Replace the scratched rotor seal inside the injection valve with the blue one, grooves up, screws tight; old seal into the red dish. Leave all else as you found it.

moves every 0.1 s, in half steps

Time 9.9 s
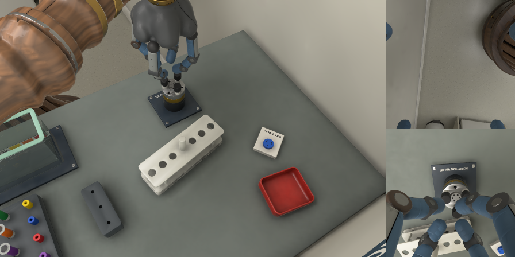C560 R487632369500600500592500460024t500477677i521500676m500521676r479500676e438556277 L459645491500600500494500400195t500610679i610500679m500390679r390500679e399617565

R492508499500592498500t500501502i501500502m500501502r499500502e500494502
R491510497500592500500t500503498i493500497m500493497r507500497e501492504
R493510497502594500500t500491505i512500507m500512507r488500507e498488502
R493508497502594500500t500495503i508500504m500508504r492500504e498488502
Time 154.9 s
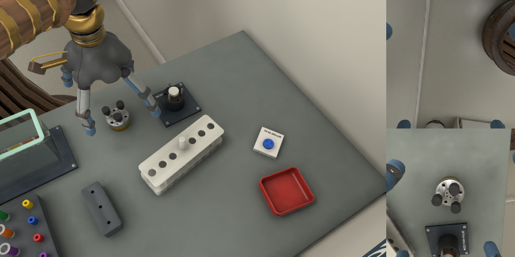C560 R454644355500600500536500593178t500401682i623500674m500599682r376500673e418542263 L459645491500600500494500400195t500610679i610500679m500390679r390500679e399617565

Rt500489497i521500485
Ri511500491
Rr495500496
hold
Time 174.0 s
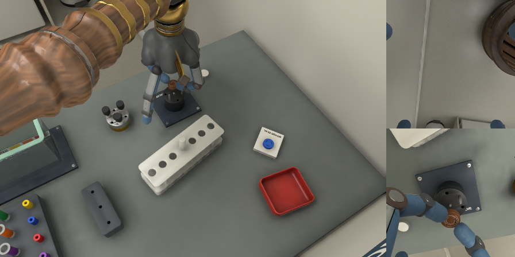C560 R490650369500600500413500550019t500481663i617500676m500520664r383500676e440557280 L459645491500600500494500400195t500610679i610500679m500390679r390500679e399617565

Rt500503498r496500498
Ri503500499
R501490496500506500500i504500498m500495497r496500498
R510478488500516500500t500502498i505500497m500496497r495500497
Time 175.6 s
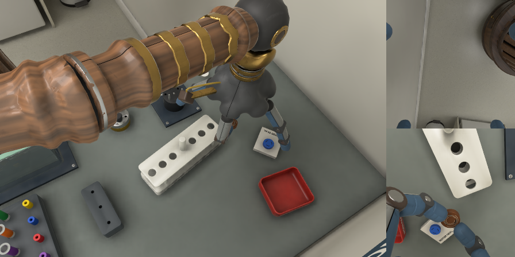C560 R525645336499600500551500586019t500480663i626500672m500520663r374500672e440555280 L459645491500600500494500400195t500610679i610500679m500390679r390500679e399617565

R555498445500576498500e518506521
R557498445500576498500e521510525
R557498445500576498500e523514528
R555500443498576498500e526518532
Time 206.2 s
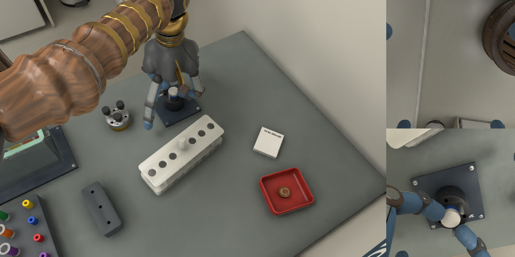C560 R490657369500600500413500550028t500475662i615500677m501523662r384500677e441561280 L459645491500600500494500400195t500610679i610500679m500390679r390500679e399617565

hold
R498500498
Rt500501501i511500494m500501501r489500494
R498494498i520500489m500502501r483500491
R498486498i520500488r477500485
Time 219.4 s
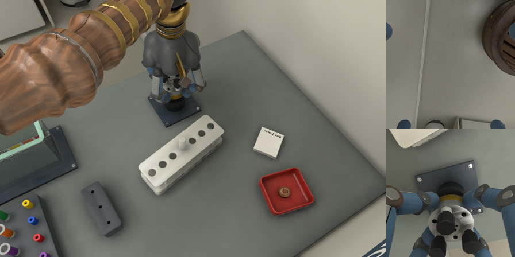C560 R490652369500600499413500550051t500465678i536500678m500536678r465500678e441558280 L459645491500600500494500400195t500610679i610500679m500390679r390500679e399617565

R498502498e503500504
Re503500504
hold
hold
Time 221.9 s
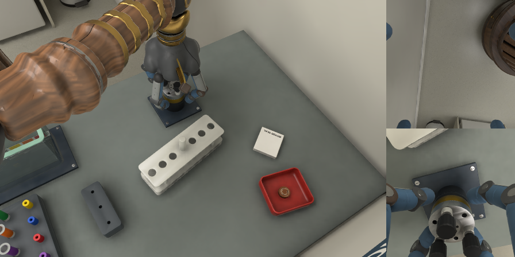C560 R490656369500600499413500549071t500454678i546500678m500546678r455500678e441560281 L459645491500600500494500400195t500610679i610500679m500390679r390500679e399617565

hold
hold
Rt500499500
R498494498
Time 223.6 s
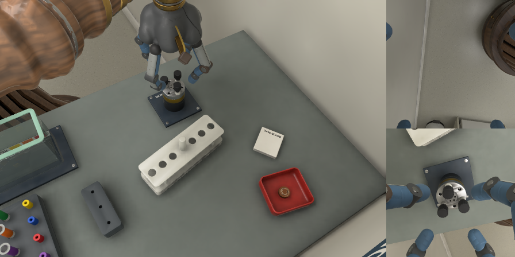C560 R490635369500600499413500549082t500449678i551500678m500551678r449500679e438548280 L459645491500600500494500400195t500610679i610500679m500390679r390500679e399617565

R500500502500468500500t500502500i498500500m500498500r502500500
R501502506500436500500t500507500i493500500m500492500r508500500e509520504
R501502508500426500500t500511500i489500500m500489500r511500500
R503500508500424500500t500511500i489500500m500489500r511500500e509518504
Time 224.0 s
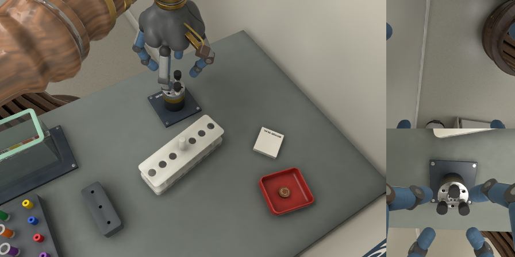C560 R491635370500600499401500513070t500455678i545500678m500545679r455500679e439551281 L459645491500600500494500400195t500610679i610500679m500390679r390500679e399617565

R503502506500424500500t500511500i489500500m500489500r512500500e509518504
R501502506500426500500t500511500i489500500m500489500r512500500
R501502506500426500500t500511500i489500500m500488500r512500500e507516503
R501502506502426500500t500510500i488500500m500488500r511500500
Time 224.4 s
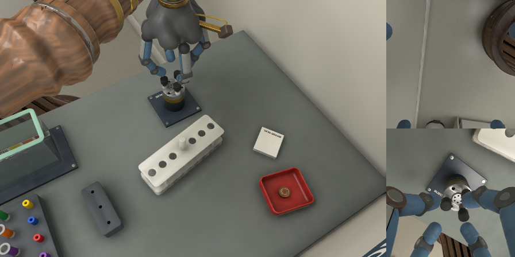C560 R492636372500600499410500457043t500469678i532500679m500532679r469500679e441555282 L459645491500600500494500400195t500610679i610500679m500390679r390500679e399617565

R503500506502426498500t500503499i494500498m500494498r506500498e507518505
R503500506500430498500t500514493i479500489m500479489r522500489
R501500504500458500500t500502500i497500500m500498500r502500500
R498500500500486500500t500507497i489500495m500489495r511500495
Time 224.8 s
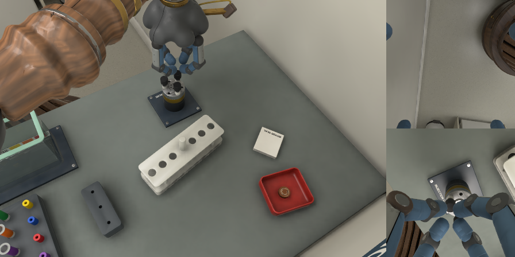C560 R493636374500600500439500421015t500481675i517500673m500516673r485500673e442558283 L459645491500600500494500400195t500610679i610500679m500390679r390500679e399617565

Rt500513492i480500488m500480487r520500487
Rt500497502i504500502m500504502r497500502
Rt500502500i497500499m500496499r504500499
Rt500489505i513501507m500513507r487501507
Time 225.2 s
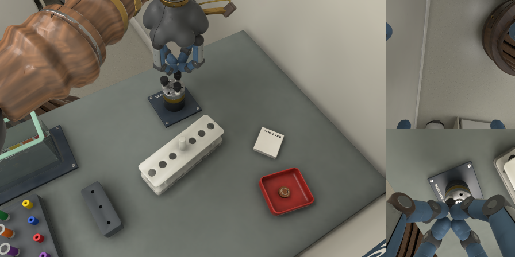C560 R493636374501600500440500420013t500482675i515500673m500514674r487500674e442558282 L459645491500600500494500400195t500610679i610500679m500390679r390500679e399617565

Rt500501500i498500500m500498500r501500500
Rt500494504i510500506m500510506r489500506
Rr493500503
hold
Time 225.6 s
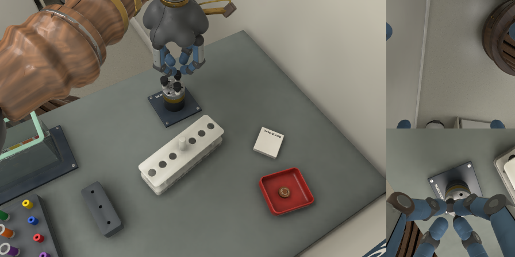C560 R493636374501600500440500420023t500477678i521500678m500521678r480500678e442558282 L459645491500600500494500400195t500610679i610500679m500390679r390500679e399617565

hold
R498508498e503502504
R496516499e502506502
R496518499e505514503
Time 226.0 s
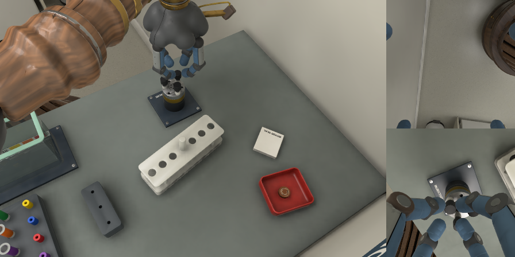C560 R493638374500600500439500420027t500476679i524500679m500523679r477500678e442558283 L459645491500600499494499400195t500610679i610500679m500390679r390500679e399617565

R498516498e505514503
R498514498e502510500
R498508498e502506502
R498504498
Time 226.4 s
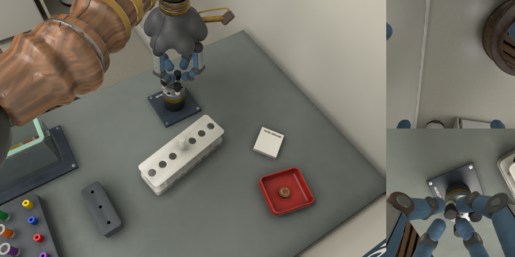C560 R493642374501600500439500420027t500476679i524500679m501523679r477500678e443560283 L459645491500600500494500400195t500610679i610500679m500390679r390500679e399617565

Rm499501500
hold
Rm498501500
Rt500503500i497500500m498497500r502500501
Rt500505500i495500500m499495500r504500500
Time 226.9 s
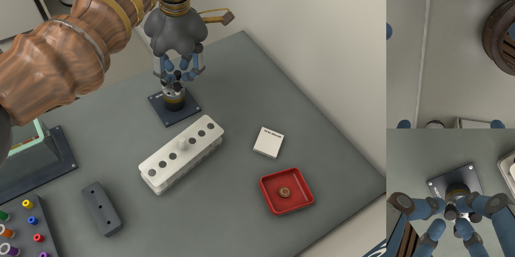C560 R493642374500600500440500420024t500478679i523500679m501522679r477500679e443560283 L459645491500600500494500400195t500610679i610500679m500390679r390500679e399617565

Rt500505500i494500500r505500500
Rt500506500i494500500m499495500r506500500
Rt500502499i497500499m500498499r502500499
Rt500505497i493500495m500493496r507500496
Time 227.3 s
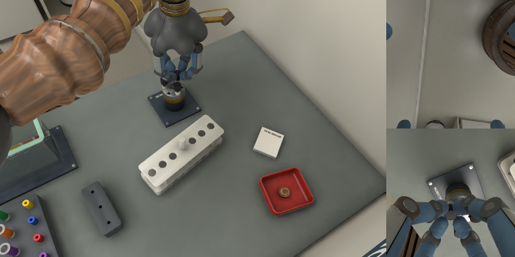C560 R493642374501600500440500420016t500482679i518500679m500518679r482500679e443560283 L459645491500600500494500400195t500610679i610500679m500390679r390500679e399617565

Rt500508495i487500492m500487493r511500493
Rt500509495i486500492m500486492r513500493
R498496498500506500500t500507496i489500494m500489494r509500495
R498496498500540500500
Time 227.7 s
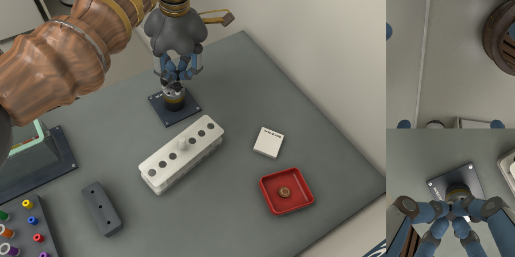C560 R493642374500600500435500424013t500483678i517499678m500517678r483500677e443560283 L459645491500600500494500400195t500610679i610500679m500390679r390500679e399617565

R498496498500576500500e500490502
R498496498500592500500t500507496i489501494m500488494r510500495
R498496498500594500500t500509495i487501493m498487493r512500494e500492502
R498498498502594498500t500510494i486501492m498486492r513500493e501486506
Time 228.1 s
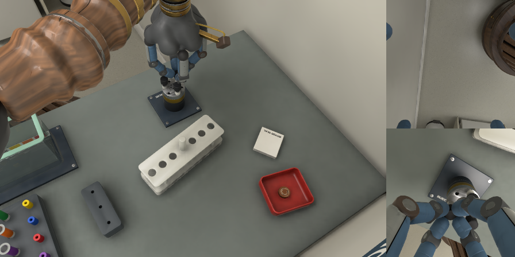C560 R493642374500600500402500483013t500483678i516499678m501516678r484500678e443558283 L459645491500600500494500400195t500610679i610500679m500390679r390500679e399617565

R498498498500594498500t500511494i485501491m499485491r514500492
R498498498500594500500i485501492m499485491e503490508
R498498498500594500500
R498498498500594500500e501486506
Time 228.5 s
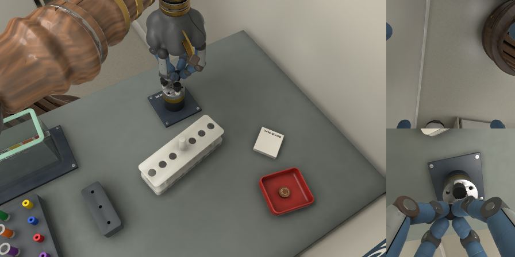C560 R493642374500600499414500552012t500484678i516500678m500516678r484500677e443555284 L459645491500600500494500400195t500610679i610500679m500390679r390500679e399617565

R498498498500594500500
R498498498500594500500e501488506
R498498498500594500500
R498498498500594500500e501486506
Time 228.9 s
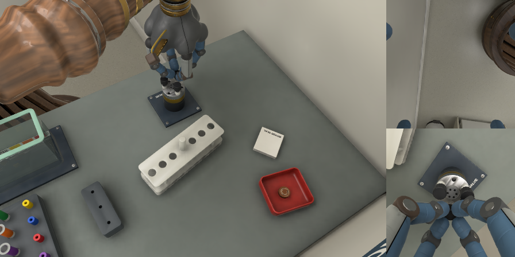C560 R493642374499600499470501595012t500484678i516500678m500516678r484500677e442551285 L459645491500600500494500400195t500610679i610500679m500390679r390500679e399617565

R498498498502594500500
R498498498500594500500e501484508
R498498498500592500500
R498498498500592500500e499482506
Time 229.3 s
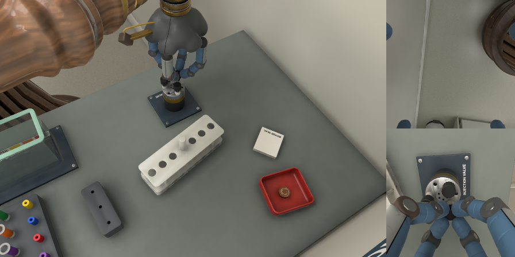C560 R493642374499600500539501592012t500484678i516500678m500516678r484500678e442548286 L459645491500600500494500400195t500610679i610500679m500390679r390500679e399617565

R498498498500594500500
R498498498500594500500e500480510
R498498498500594500500
R498498498500594500500e499480508
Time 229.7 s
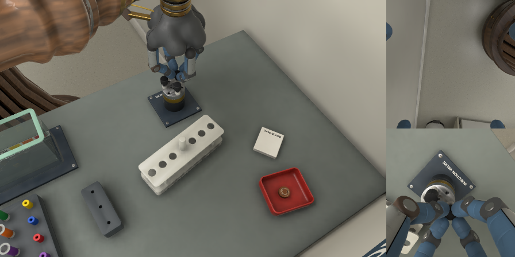C560 R493642374499600500590501543012t500484678i516500678m500516678r484500678e442543287 L459645491500600500494500400195t500610679i610500679m500390679r390500679e399617565

R498498498500594498500
R498498498500594498500e498476511
R498498498502596500500
R498498498502598500500e498478513
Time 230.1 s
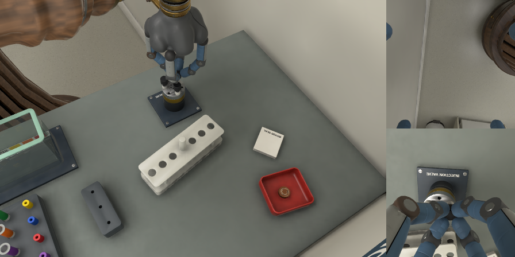C560 R493642374500600500596500472012t500484678i516500678m500516678r484500677e441537289 L459645491500600500494500400195t500610679i610500679m500390679r390500679e399617565

R497498496500598500500
R498498498500598500500e499472516
R498498498500598500500
R498498498500596500500e497472519
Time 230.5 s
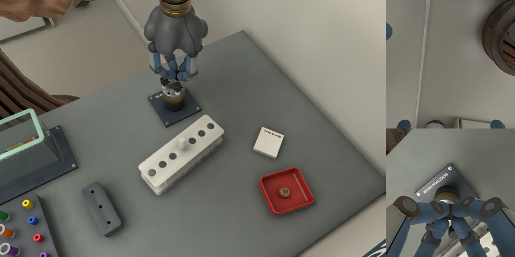C560 R493642374500600500551500414012t500484678i516500678m500516678r484500677e440531293 L459645491500600500494500400195t500610679i610500679m500390679r390500679e399617565

R498498498500596500500
R496498499500598498500i487500492m499484491e498470521
R498498498500594498500
R498498498502560500500e499482516
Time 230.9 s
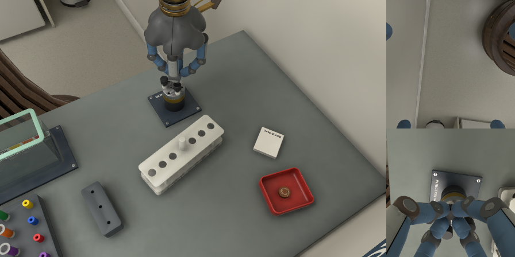C560 R493642374500600500484500401012t500484678i516500678m500516678r484500677e439524297 L459645491500600500494500400195t500610679i610500679m500390679r390500679e399617565

R498498498502522500500
Rt500508496i489499494m499487493r511500494
Rt500506497i492499496m499489494r509501495
Rt500504498i496499498m499493497r505500498
R496492499t500502499i498500499m500497499r502500499e503510495
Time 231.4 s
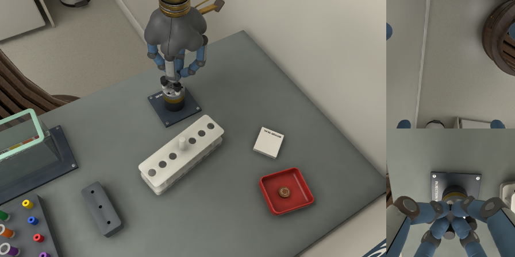C560 R493642374500600500480500402012t500484678i516500678m500516678r483500678e439522298 L459645491500600500494500400195t500610679i610500679m500390679r390500679e399617565

R496486499500496500500t500500499i500500499m500500499r500500499e503522485
R498486498500466500500t500498500i501500500m500502500r498500500e508538474
R499490496500432500500t500495501i505500501m500505501r495500501e508542474
R499492496500416500500t500495501i505500501m500505501e507536481
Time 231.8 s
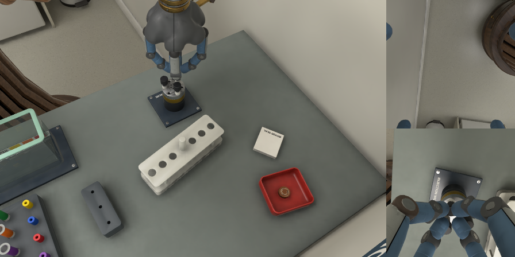C560 R493639374500600500506500400014t500483678i516500677m500517678r483500677e439528293 L459645491500600500494500400195t500610679i610500679m500390679r390500679e399617565

R498496498500408500500i505500501m500504501r497500501e507534484
R496496499500404500500t500498501r498500501
R493498497500402500500r498500501e507536484
R493500495500402500500
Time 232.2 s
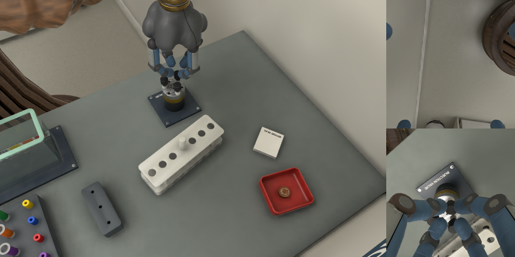C560 R492639374500600501571500429022t500479679i521500678m500521678r480500678e440534289 L459645491500600499494499400195t500610679i610500679m500390679r390500679e399617565

R493500495500402500500e504528489
R491500496500402500500
R491498494500404500500e504528491
R491500494500404500500e504528491
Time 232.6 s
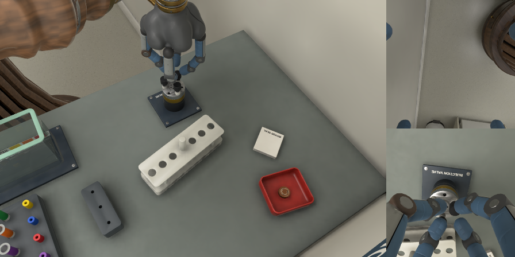C560 R491639373500600501600500496022t500479679i521500678m500521678r479500679e440540286 L459645491500600499494499400195t500610679i610500679m500390679r390500679e399617565

R491500494500402500500e502526489
R491500494500402500500e502528489
R489498494500402500500e503526491
R488498492500402500500e500524490
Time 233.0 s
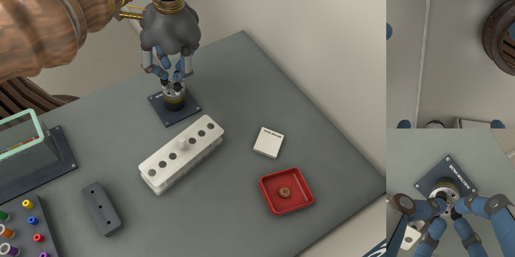C560 R489639372499600500576500565022t500479679i521500678m500521678r479500679e439545283 L459645491500600500494500400195t500610679i610500679m500390679r390500679e399617565

R489498494500404500500e501522492
R489498494500404500500e501522492
R489500494500402500500e501522492
R489500494500402500500e501524492
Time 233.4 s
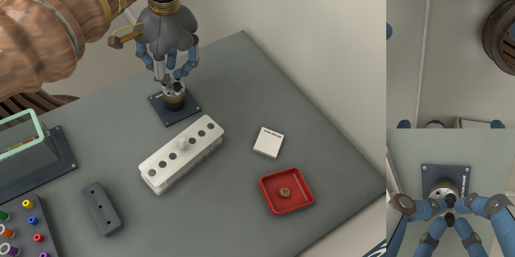C560 R487639371499600500511500599022t500479679i521500678m500521678r479500679e439550280 L459645491500600500494500400195t500610679i610500679m500390679r390500679e399617565

R491498494500404498500e501520496
R491500494500406498500e499518492
R491500494500406500500e499518492
R493498495500406500500e502518498
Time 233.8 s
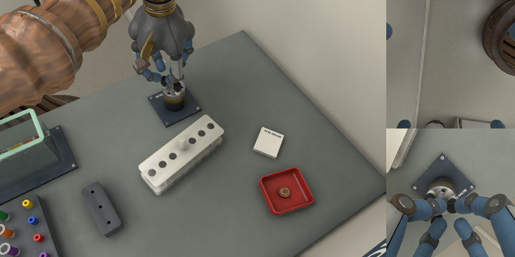C560 R486639370500600500442500582022t500479679i521500678m500521678r479500679e438553278 L459645491500600500494500400195t500610679i610500679m500390679r390500679e399617565

R493498497500406500500
R493500497500406500500e502516498
R495500497500406500500
R495498497500406500500e502516498
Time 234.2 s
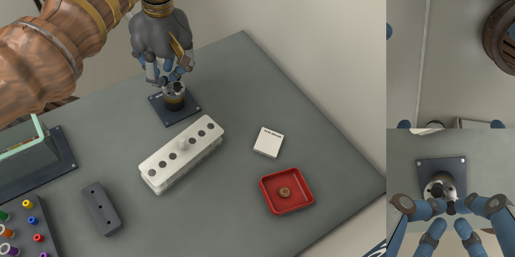C560 R485639369500600500403500523022t500479679i521500678m500521678r479500679e438557277 L459645491500600500494500400195t500610679i610500679m500390679r390500679e399617565

R495498497500408500500
R498498498500408498500e502512500
R498500498500406498500
R498502498500406500500e502514500
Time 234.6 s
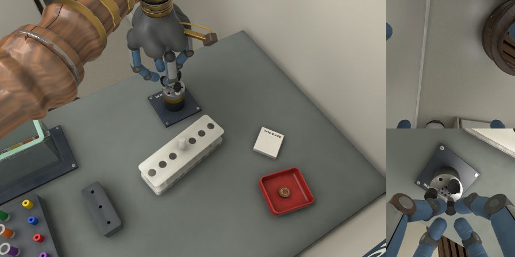C560 R485639369501600499411500454022t500479679i521500678m500521678r479500679e438560276 L459645491500600500494500400195t500610679i610500679m500390679r390500679e399617565

R498504498500410500500
R498510498500442500500
R498516498
R498512498500498500500
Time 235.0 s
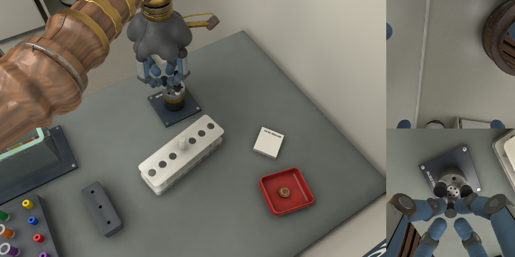C560 R485641369500600500439500420022t500479679i520500678m500521678r479500679e438563276 L459645491500600500494500400195t500610679i610500679m500390679r390500679e399617565

Ri501500501
hold
Ri503500502
Rt500502500i501500502m500499501r502500501
Rt500505500i498500501m500496500r504500500
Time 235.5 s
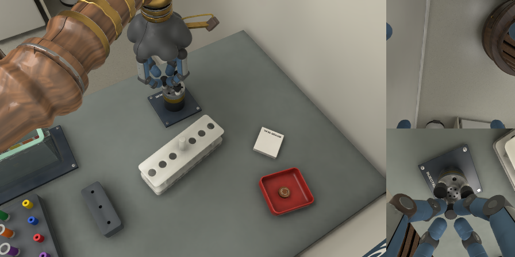C560 R485641369501600500439500420021t500480679i519500678m500521679r479500679e438563276 L459645491500600500494500400195t500610679i610500679m500390679r390500679e399617565

Rt500505500i497500501r505500500
Rt500502499i498500499m500496498r504500498
Rt500504497i493500496m500492496r508500496
Rt500508494i487500492m500487492r513500492
R498500498500504500500t500507496i490500494m500490494r510500494e503496504
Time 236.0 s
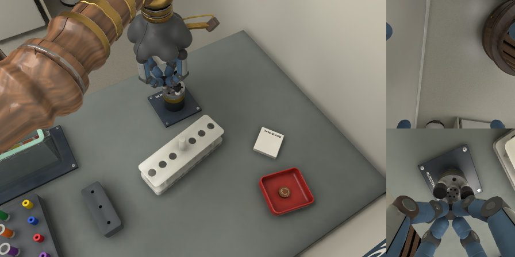C560 R485642369500600500439500421013t500483678i516500678m500517678r483500678e438564276 L459645491500600500494500400195t500610679i610500679m500390679r390500679e399617565

R498498498500536500500e500490500
R498498498502572500500
R498498498502590500500i490501494m500491495r510500494e500494502
R498498498500594500500t500508495i488501493m500489494r512500493
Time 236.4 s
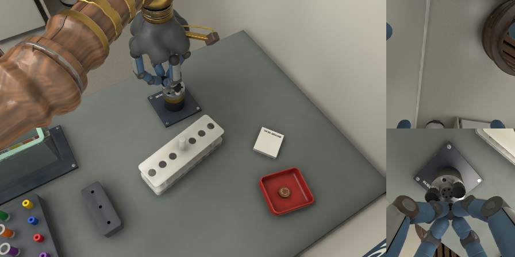C560 R485642369500600500411500455013t500483678i516499677m500516677r484500678e438562276 L459645491500600500494500400195t500610679i610500679m500390679r390500679e399617565

R498498498500594500500t500509495i486501492m500487493r513500492e503490506
R498498498500594500500t500510495r514500492
R498498498500594500500t500509495i486500492e503492506
R498500498500594500500t500504497i493500496m501493496r507500496
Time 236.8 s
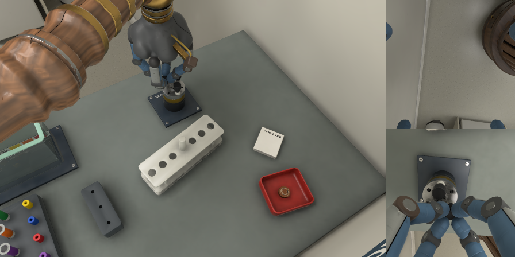C560 R485642369500600500403500525010t500485677i514500676m500515677r485500677e438559276 L459645491500600500494500400195t500610679i610500679m500390679r390500679e399617565

R498500498500594500500t500501499i498500499m500498499r502500499e503488508
R498504498500594500500t500499501i499501500m500499500r501501500
R498504498500594500500i498501499m500498499r503501499e503492506
R498504498500594500500t500502499i496501498m500497498r504500498
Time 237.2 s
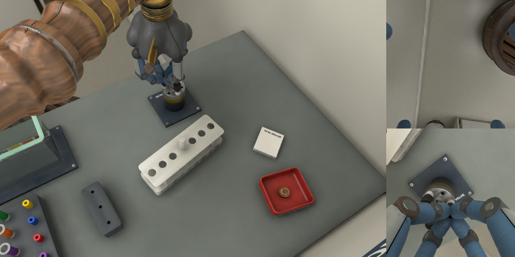C560 R485641369500600500444500583006t500486676i513499675m500512675r487500675e438556277 L459645491500600500494500400195t500610679i610500679m500390679r390500679e399617565

R498504498500594500500i495501497m500496497r505500497e503492506
R498504498500594500500t500503498i494501497m499494497r506500497
R498504498500592500500t500504498i493501496m499493496r507500496e501488504
R498504498500592500500i492501496m499492496r508500496
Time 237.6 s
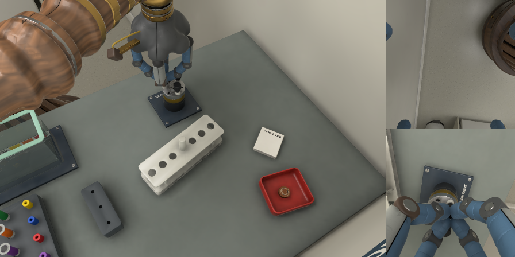C560 R485641369500600499512501599005t500487676i513499675m500512675r488500675e438553278 L459645491500600500494500400195t500610679i610500679m500390679r390500679e399617565

R498504498500594500500t500505497i491501495m500491495r509500495e501488504
R497504496502594500500t500505497i490501494m500490494r511500494
R497504496502594500500e498488502
R497504496500594502500t500505497
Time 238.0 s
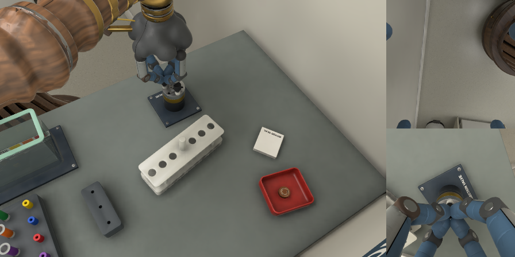C560 R485641369500600500574500567004t500488675i513499675m500512675r488499675e437550278 L459645491500600500494500400195t500610679i610500679m500390679r390500679e399617565

R496504499500594502500e501486506
R496504499500594500500
R496504499500594500500e501484508
R496504499502594500500
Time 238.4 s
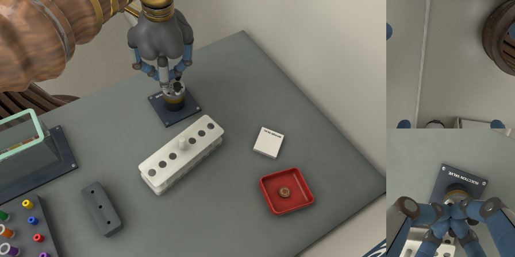C560 R485641369500600500600500501004t500488675i512499675m500512675r488499676e437545280 L459645491500600500494500400195t500610679i610500679m500390679r390500679e399617565

R496504499502594500500e499484506
R496504499502594500500
R496504499500594500500e502482512
R496504499500592500500
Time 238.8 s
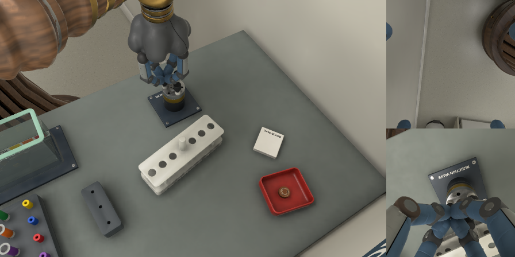C560 R485641369500600500576500435004t500488675i513499675m501512675r488500675e436540281 L459645491500600500494500400195t500610679i610500679m500390679r390500679e399617565

R496504499502592500500e500480510
R496504499502594500500
R498504500500594500500e501478514
R498504500500594500500
